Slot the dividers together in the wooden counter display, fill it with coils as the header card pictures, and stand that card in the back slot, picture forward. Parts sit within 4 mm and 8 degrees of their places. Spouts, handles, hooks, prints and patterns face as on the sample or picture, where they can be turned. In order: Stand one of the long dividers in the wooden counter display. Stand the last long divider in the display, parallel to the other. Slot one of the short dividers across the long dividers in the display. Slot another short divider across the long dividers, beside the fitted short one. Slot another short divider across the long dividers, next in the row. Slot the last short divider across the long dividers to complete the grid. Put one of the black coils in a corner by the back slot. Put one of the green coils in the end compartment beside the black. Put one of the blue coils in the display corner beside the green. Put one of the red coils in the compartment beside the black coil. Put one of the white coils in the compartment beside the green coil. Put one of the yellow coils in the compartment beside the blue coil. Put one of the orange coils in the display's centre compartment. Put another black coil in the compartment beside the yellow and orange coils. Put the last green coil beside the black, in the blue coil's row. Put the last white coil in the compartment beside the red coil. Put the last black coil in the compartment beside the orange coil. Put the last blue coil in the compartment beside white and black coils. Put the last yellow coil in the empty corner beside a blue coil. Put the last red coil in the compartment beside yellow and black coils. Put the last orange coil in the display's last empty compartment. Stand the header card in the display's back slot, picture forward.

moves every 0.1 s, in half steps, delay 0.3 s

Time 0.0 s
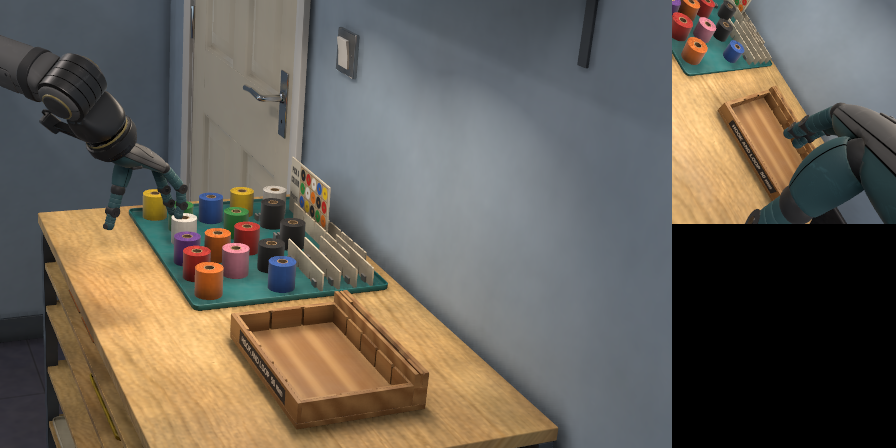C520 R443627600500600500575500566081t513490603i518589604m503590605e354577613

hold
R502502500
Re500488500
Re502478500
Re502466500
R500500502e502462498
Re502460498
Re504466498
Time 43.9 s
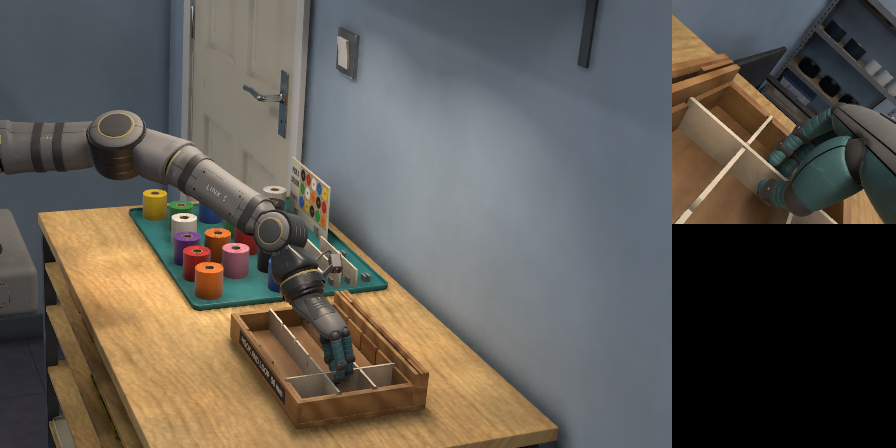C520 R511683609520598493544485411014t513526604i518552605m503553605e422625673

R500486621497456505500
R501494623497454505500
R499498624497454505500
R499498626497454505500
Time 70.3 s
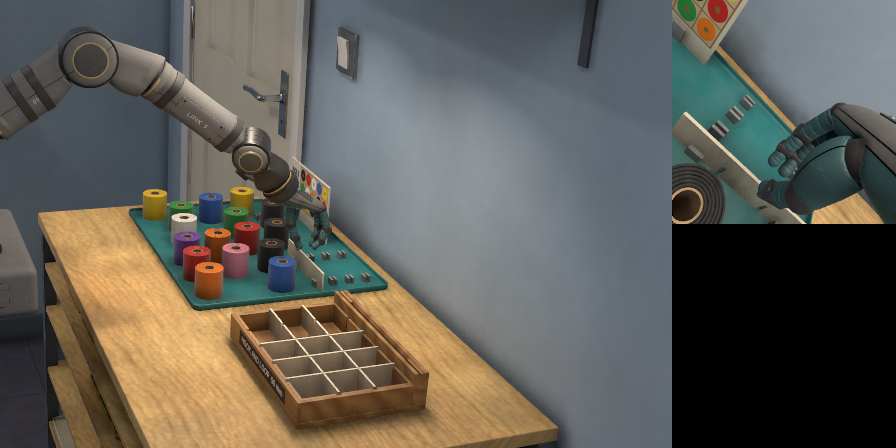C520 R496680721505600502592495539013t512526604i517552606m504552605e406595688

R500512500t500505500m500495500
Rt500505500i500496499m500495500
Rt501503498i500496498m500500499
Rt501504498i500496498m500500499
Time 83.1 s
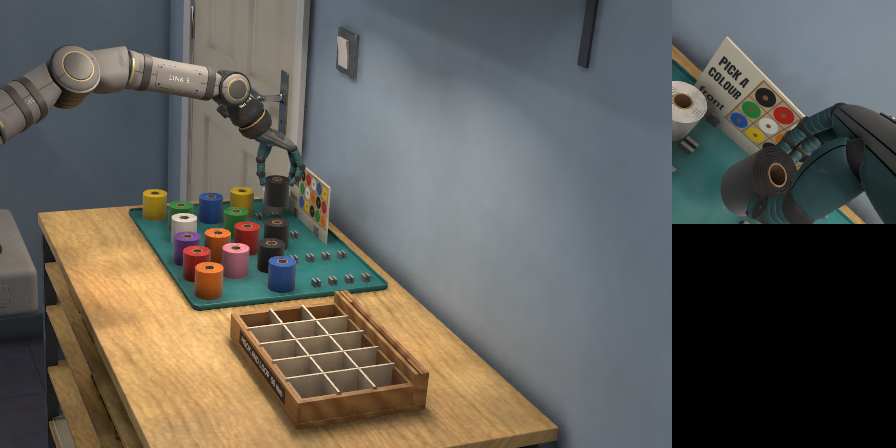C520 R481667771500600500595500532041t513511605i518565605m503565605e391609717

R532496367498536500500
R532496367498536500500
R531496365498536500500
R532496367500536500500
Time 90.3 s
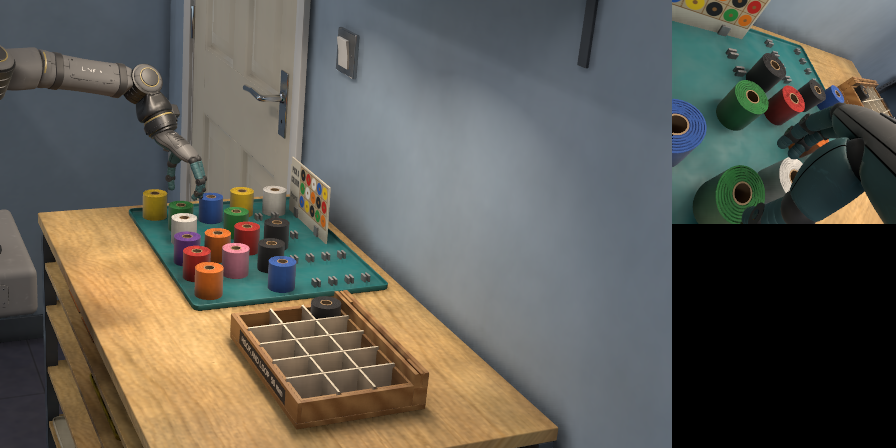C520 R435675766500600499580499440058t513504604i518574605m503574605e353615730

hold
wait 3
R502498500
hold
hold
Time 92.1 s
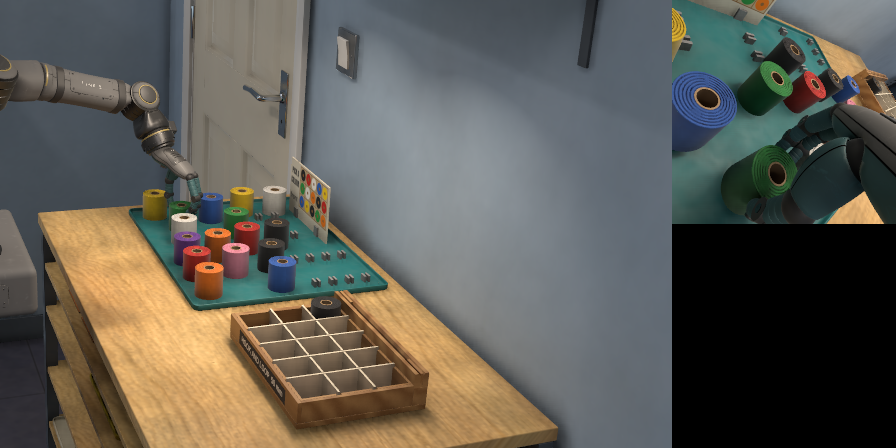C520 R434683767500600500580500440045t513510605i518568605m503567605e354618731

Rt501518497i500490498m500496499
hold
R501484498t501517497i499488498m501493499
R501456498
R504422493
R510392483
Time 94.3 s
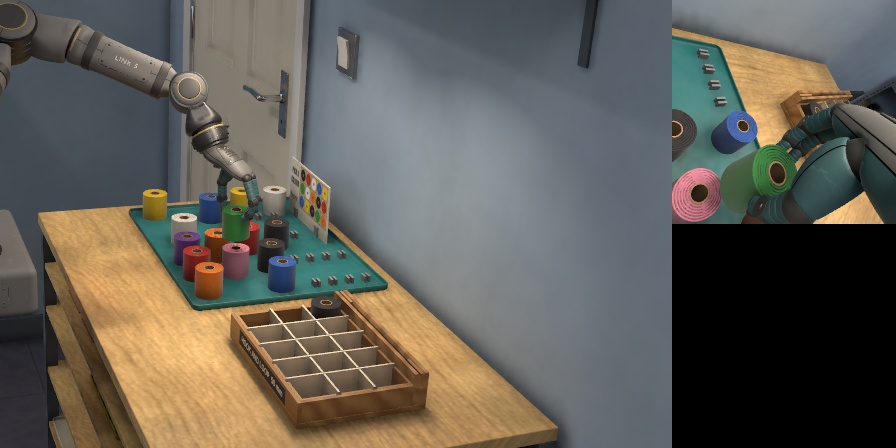C520 R468662703500600500581500441042t513512604i518567605m503566605e370593717

R568500371
R568498371
R568500371
R568500372
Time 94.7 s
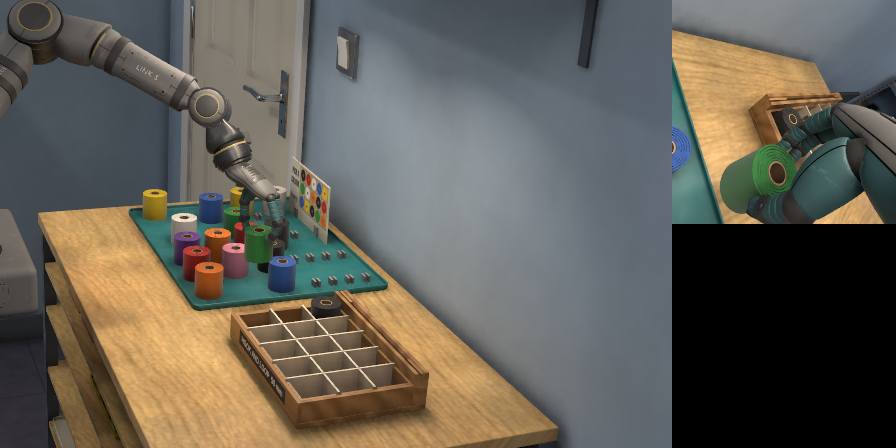C520 R480663682500600500581500441042t513512604i518567605m503566605e384590709

R558508389
R544522417
R525526451
R513520476
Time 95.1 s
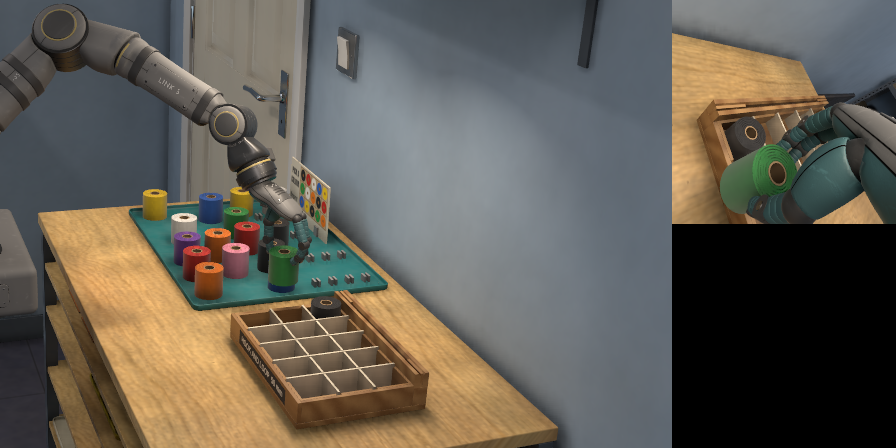C520 R490663663500600500581500441042t513512604i518567605m503566605e394591700

R504508491
hold
R500500500500502500500
hold
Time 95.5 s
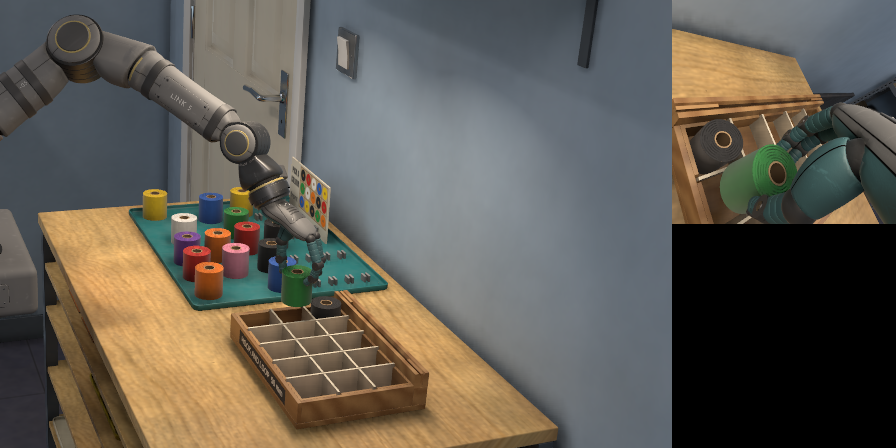C520 R494666654500600500581500441042t513512604i518567605m503566605e402593694

hold
hold
hold
hold
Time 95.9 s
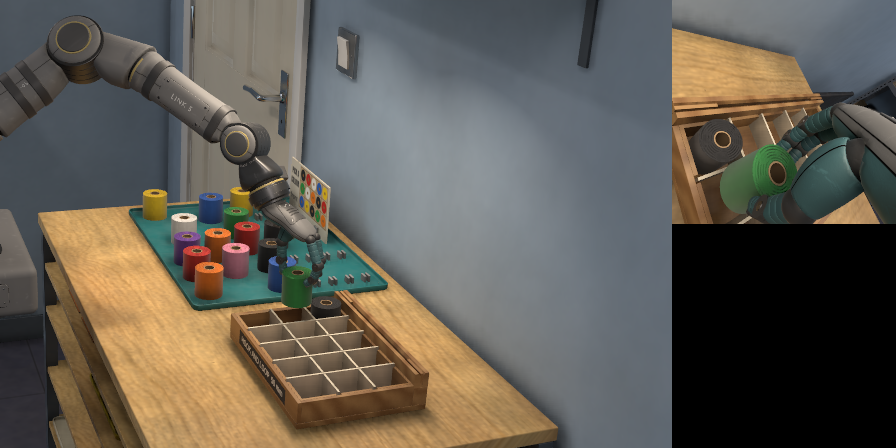C520 R494667654500600500580500440042t513512604i518567605m503566605e402594694

hold
R498500500
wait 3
R500518498499500502500
R498536499495500503500
R498554499
R500560500
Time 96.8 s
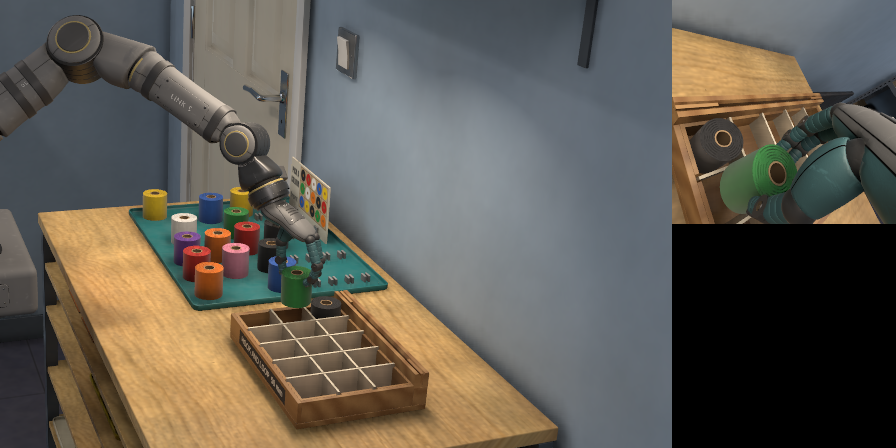C520 R494667655500600500580500440042t513512604i518567605m503566605e402593694

R500558498
R502556500t501518497i501490499m500494498
R502542501
Ri501495500
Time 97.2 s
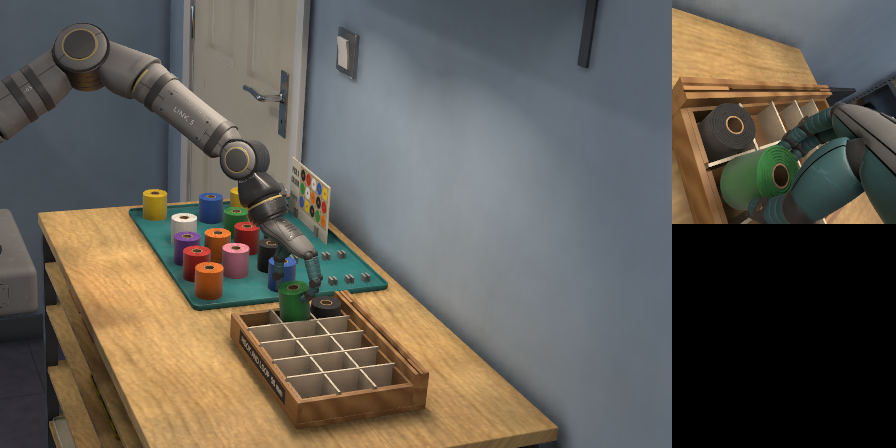C520 R493674654499600497580499440042t512511604i517565605m503565605e404597695

hold
hold
R502508500i499492499m500495500
R502500500t501513499i499494499m500496500
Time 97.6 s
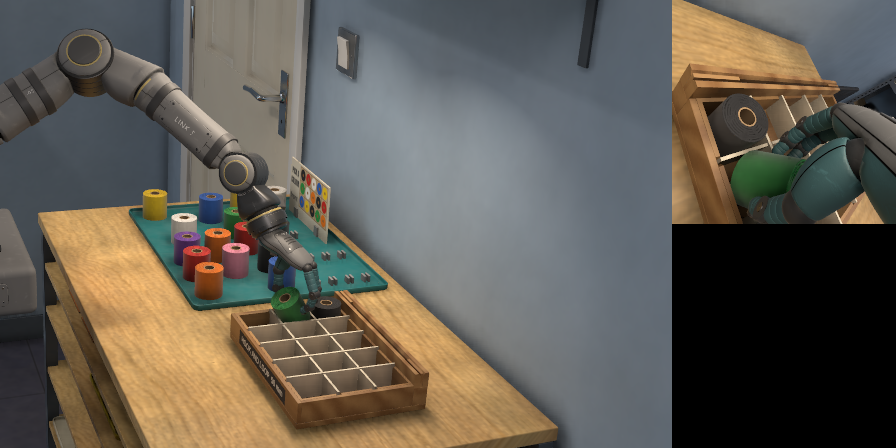C520 R493679654499600497580499440039t512512604i519562605m503565604e406599695

R502498500t500504500i500498500m500498500
Rt500499500i500501500m500500499
Rt500499500i500502500m500501500
Rt500499500i500503500m500502500
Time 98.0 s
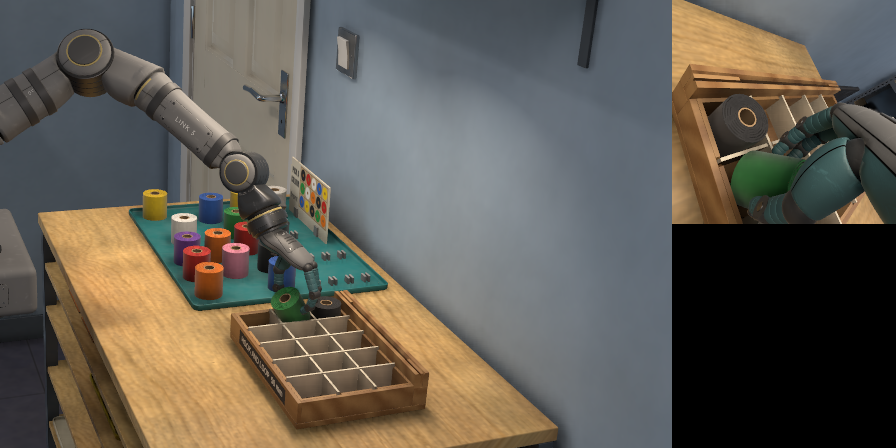C520 R494678654499600497580499440040t512512604i519562605m503566605e405599695

Rt500498500i500503500m500503500
Rt500495500i500507500m500506500
Rt500494500i500509500m500507500
Ri499507500m501504501
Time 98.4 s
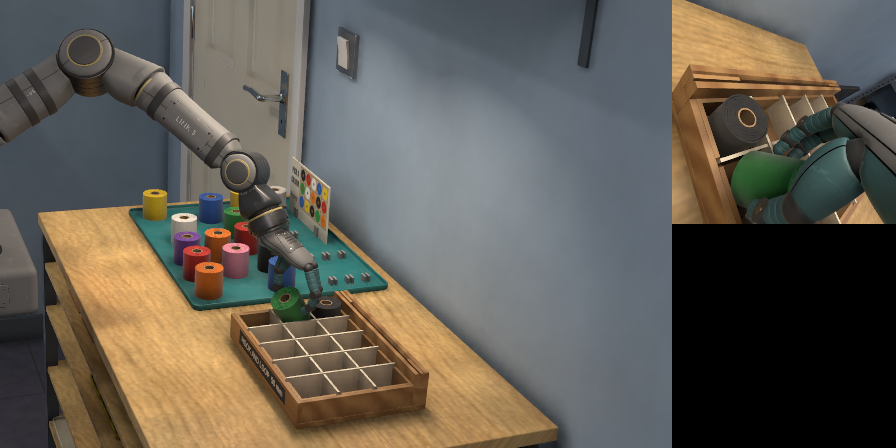C520 R494679654499600498580500440044t512510604i519565605m503568604e405599695

Rm501502501
hold
hold
hold
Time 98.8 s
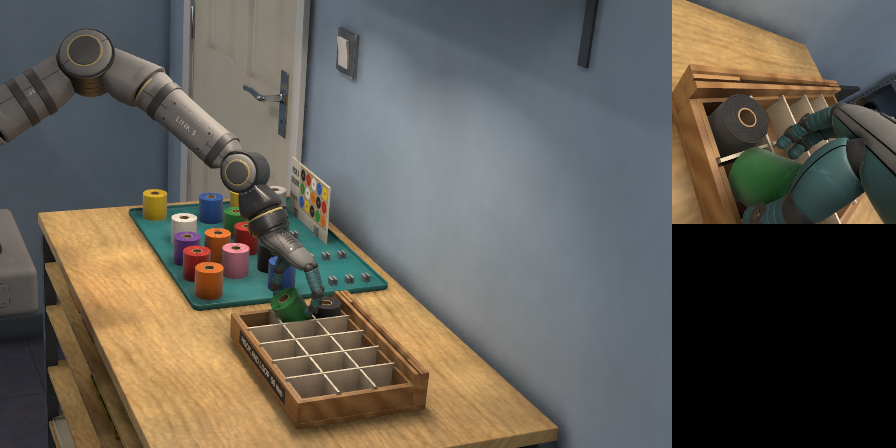C520 R494679654499600498580500440057t512504604i518574605m503574605e405599695

R498498499505500495500
R495498495511500487500
R492496492518500479500
R491496490521500476500
R489496490523500474500
R489498490523500474500
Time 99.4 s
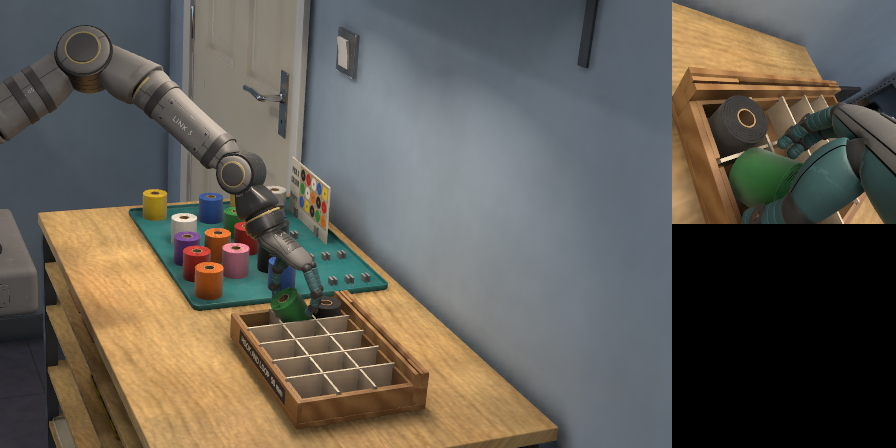C520 R493678654503600501580499440058t512504604i518574605m504574605e405597694

R487498489522500472500
R487496491522500472500
R489492490522500472500
R492490494522498472500
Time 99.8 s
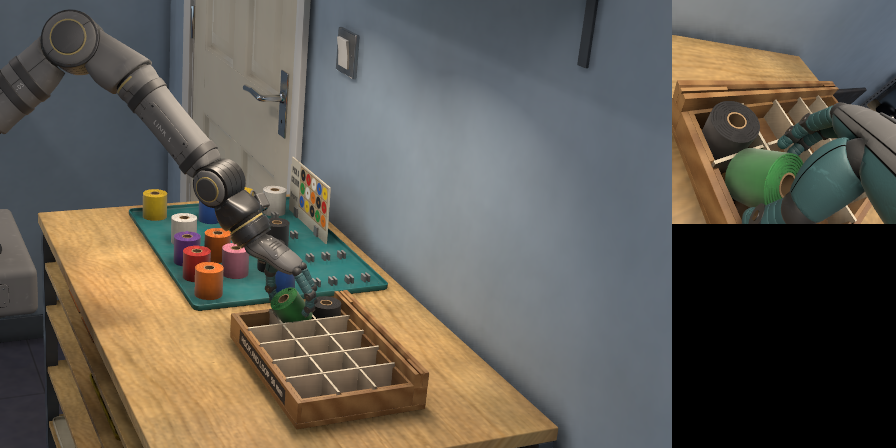C520 R492678653519597515579494440058t512504604i518574605m504574605e402586678

R495490495521498474500e476498382
R495492497520498479500
R498494499513500487500
hold
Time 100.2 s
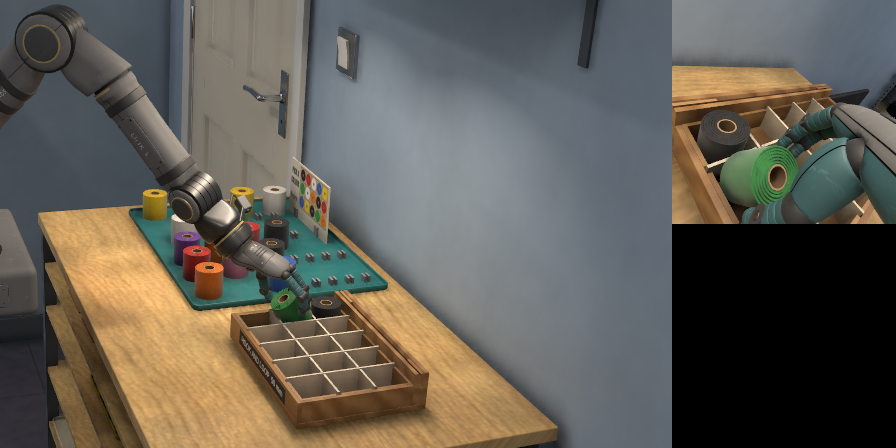C520 R490677652534590526578488439058t512504604i518574605m504574605e398583657

hold
hold
R500502500497500497500
R499502502496502491500
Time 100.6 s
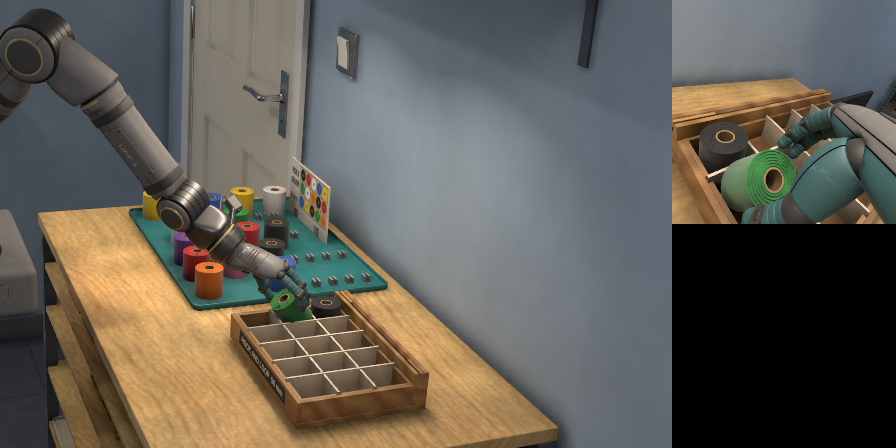C520 R490676652539586531577487438058t512504604i518574605m504574605e397583650

R495502505492504483500
R496502507489506480500t500504500i500497500m500497500
R496504507489506480500t500506500i500494500m500495500
R497504505490504484500t500506500m500495500
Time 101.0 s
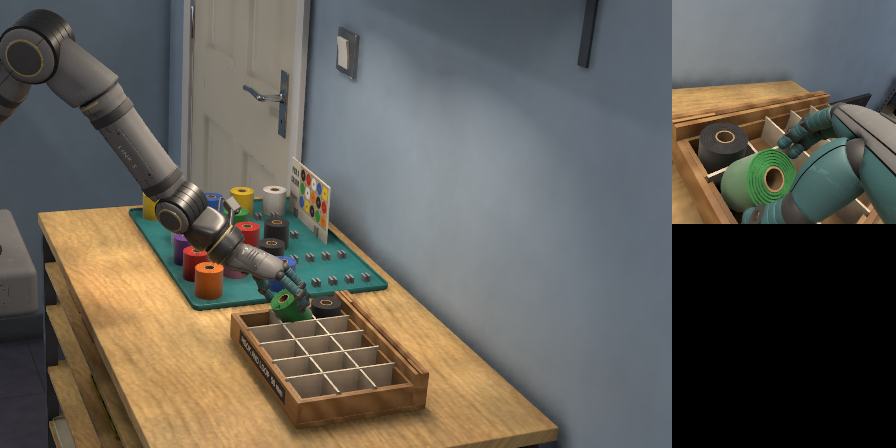C520 R490676652542586530577484438058t512504604i518574605m504574605e397583649

Rt500505500i500495500m500495500
Rt500505500i500495500m500495500
Rt500505500i500495500m500495500
Rt501500500i500499500m500499500
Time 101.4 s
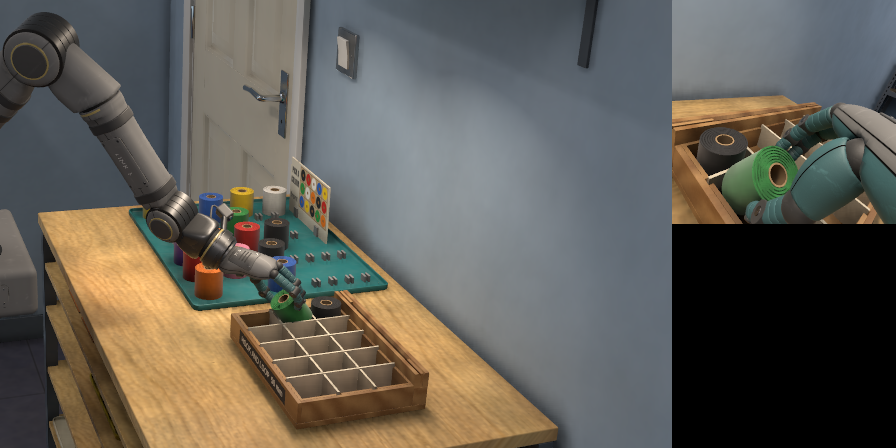C520 R490677652552582523572472437048t512509604i518569605m504570605e398585650

Rt501506500i500497500m500499500
Rt501513499i500493499m500497499
Rt501518498i499490499m500495499
hold
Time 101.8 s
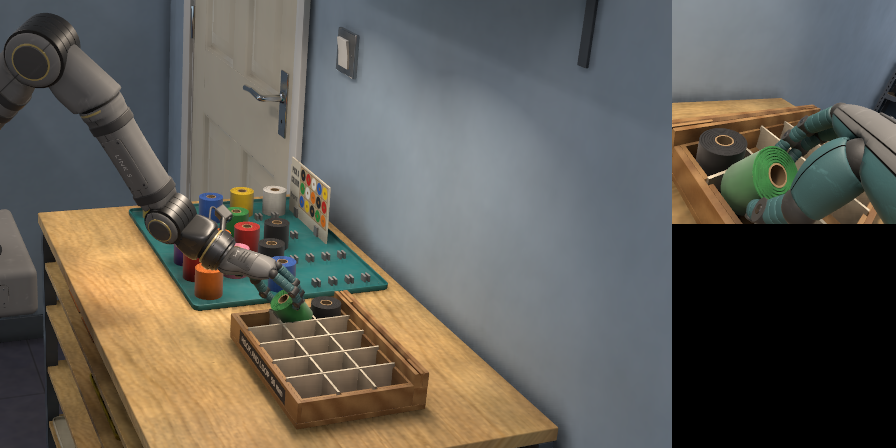C520 R490677652553582523572471437045t513509604i518567605m504567606e399585650

Rt500517497i499488498m500493498
R502496501497502505500
R505492503493502514500
R509486502490502525500
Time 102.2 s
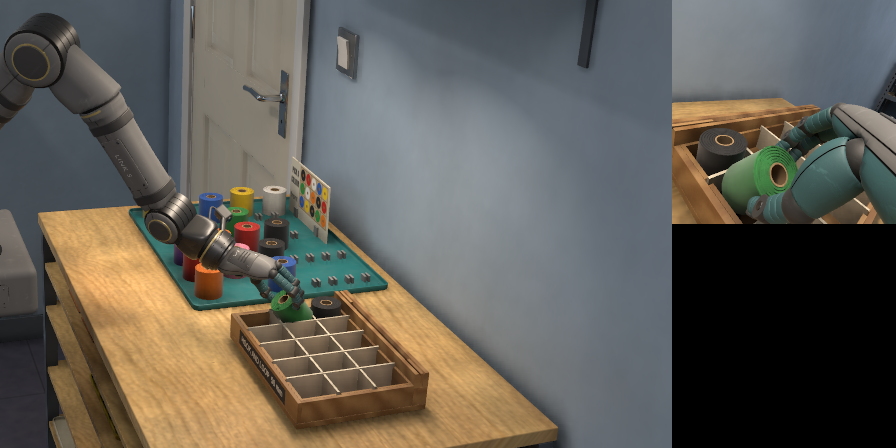C520 R490677652553582523572471437042t513512605i518566605m504567605e399585650

R511482503487500532500
R511480503486500534500
R510484506486500536500
R514478507487500530500e502496586
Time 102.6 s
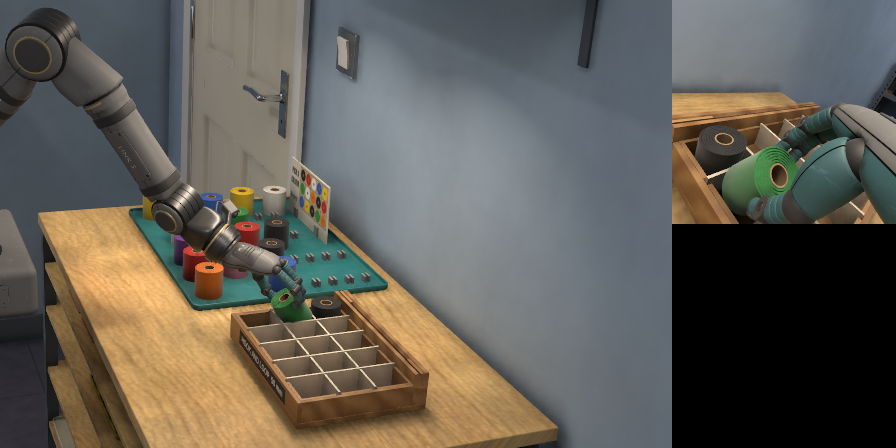C520 R490676652543588518575476438042t512511605i518566605m503566605e398583656

R514476509489500523500e503500547
R514478507491500521500
R509486504490500525500
R507488504487500530500
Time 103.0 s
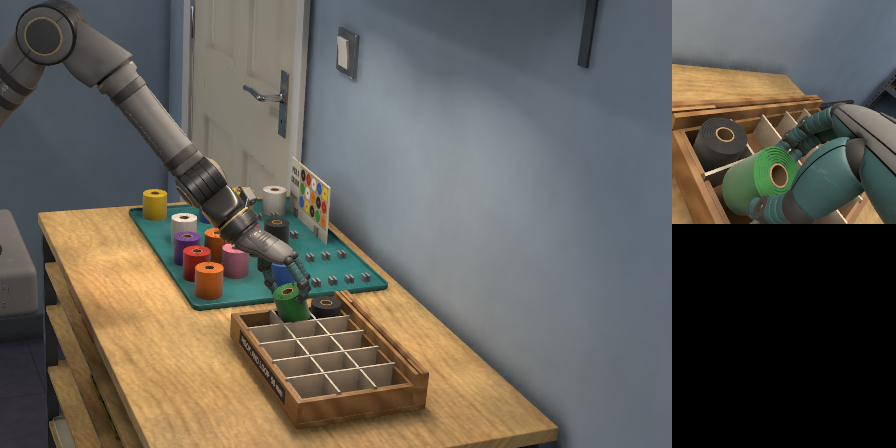C520 R492673653527595512578485439042t512511605i518566605m503566605e398582667

R508486506488498534500
R508484506489498531500
R505488505492500525500
R503492503496500515500
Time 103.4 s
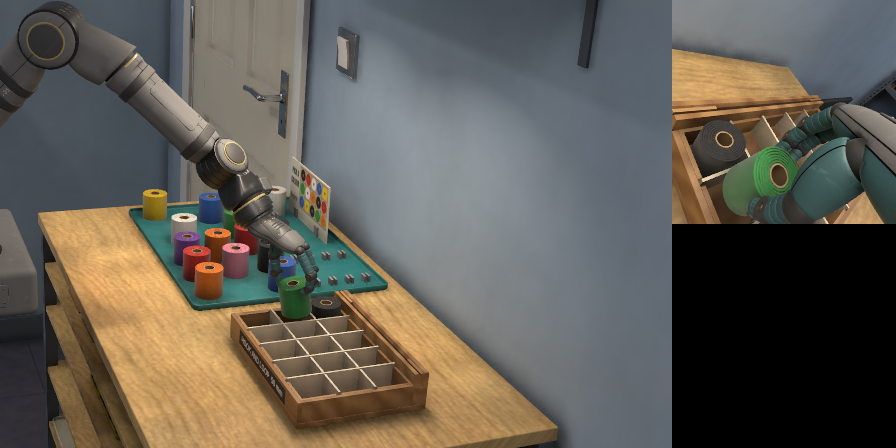C520 R493670654512599504580493440042t512511605i518566605m503566605e400583664

R500498502498500507500
hold
hold
R502504500
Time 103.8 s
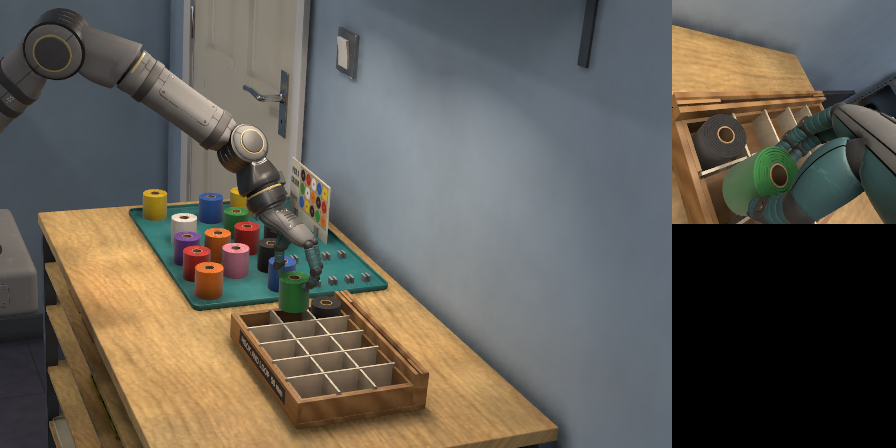C520 R493669654500600501580500440042t512511605i518566605m503566605e401585662

R502510500
R502518501
R500526502
R500536500
R500546500
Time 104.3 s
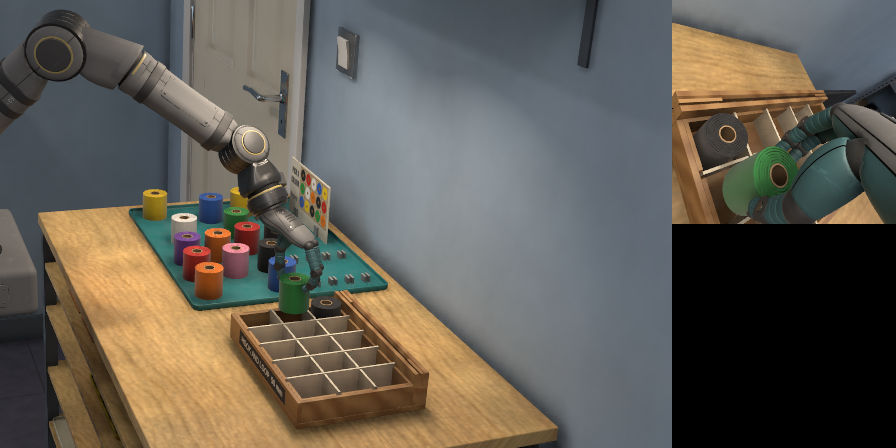C520 R494670654500600500580500440042t512511605i518566605m503566605e402585662

R500550500
R500548500
R500532500
hold
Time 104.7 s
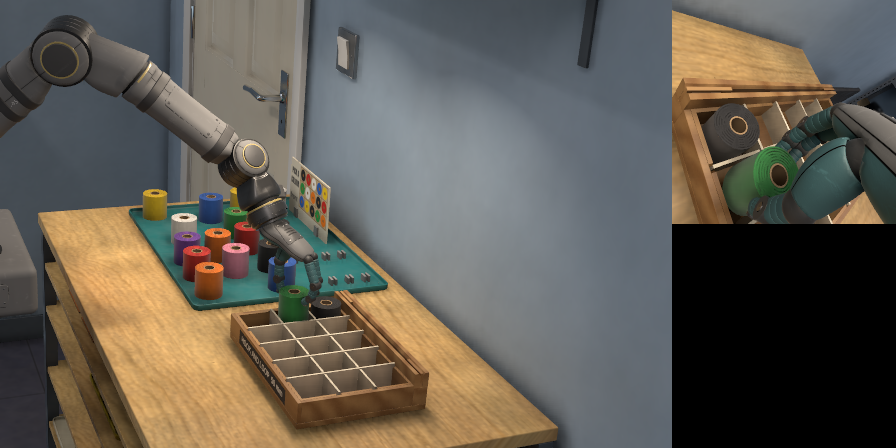C520 R494677655500600500580500440042t512511605i518566605m503566605e405588662

hold
hold
R500498500t500513498i500492499m500496499
Rt500504500i500497500m500498500
